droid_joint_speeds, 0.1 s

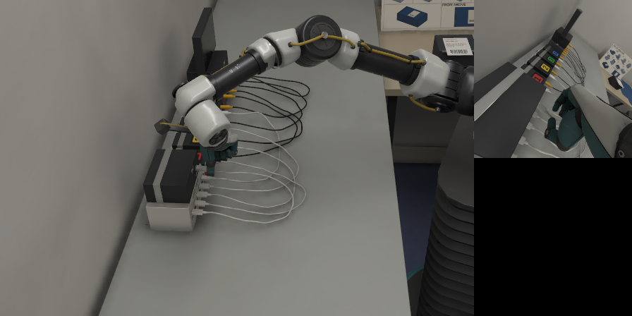R joints -27 129 53 -67 100 -47, 407 -615 956, 5 -5 -100, -94 -34 -3, 5, tips 17 32 106, 18 62 108, 7 44 74, -10 40 66, -22 39 59. Torso joints 193. Base. Camera 1288 -7 1815, -67 -41 -62, -47 88 -8

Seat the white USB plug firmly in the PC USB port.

[-0.05, 0.01, -0.01, -0.01, 0.01, -0.02, 0.94, 0.000, 0.000, 0.000, 0.000, 0.000, 0.000, 0.000, 0.000, 0.000, 0.000, 0.000, 0.000, 0.000, 0.000, 0.000, 0.000, 0.000, 0.000, 0.00]
